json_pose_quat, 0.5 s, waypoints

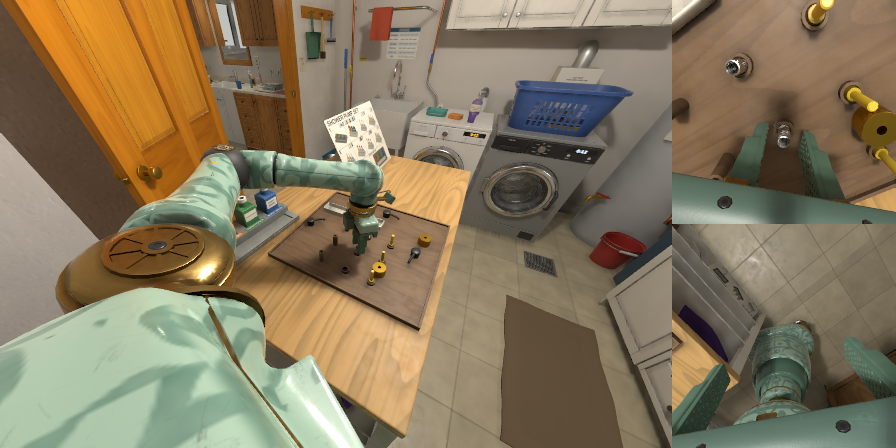R 432 -115 260, 0 0 -100, 0 -100 0, 110. L 443 406 42, 0 1 -100, -34 -94 -1, 31. Base. Head 55 39. Camera 129 70 490, 45 63 -63, 82 -57 0
{"right": {"position": [0.432, -0.115, 0.260], "rotation": [0.001, 1.000, 0.000, 0.000], "gripper": 0.110}, "left": {"position": [0.443, 0.406, 0.042], "rotation": [0.004, -0.985, 0.171, 0.002], "gripper": 0.031}, "base": [0.000, 0.000, 0.000], "head": [0.959, 0.683]}

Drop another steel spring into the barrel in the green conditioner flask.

{"left": {"position": [0.443, 0.407, 0.049], "rotation": [0.003, -0.985, 0.171, 0.002], "gripper": 0.010}}
